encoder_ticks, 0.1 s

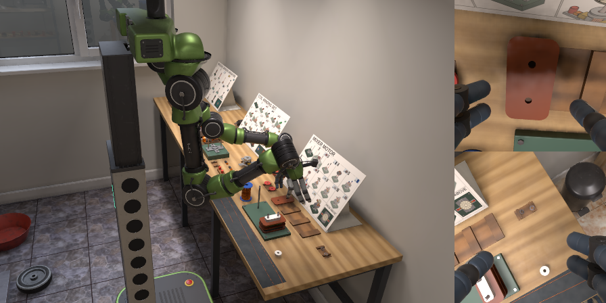R joints 31 -1 130 48 -103 97, 475 -334 304, 40 -12 -91, -41 -91 -6, 66, tips 0 -42 145, 12 41 147, -12 41 146. L joints -15 28 53 41 -76 98, 597 17 66, -5 -2 -100, 1 -100 2, 72, tips 0 45 146, 12 -44 147, -12 -44 147. Torso joints 725. Base. Camera -198 -1322 1074, 31 83 -47, 94 -34 3
2401,2033,3531,2593,875,3157,66,0,-42,145,12,41,147,-12,41,146,1878,2370,2654,2515,1188,3166,72,0,45,146,12,-44,147,-12,-44,147,725,0,0,2048

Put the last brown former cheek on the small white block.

2399,2039,3537,2594,867,3168,66,0,-43,145,12,42,147,-12,40,146,1878,2368,2667,2513,1180,3174,73,0,46,146,12,-44,147,-12,-44,147,701,0,0,2048
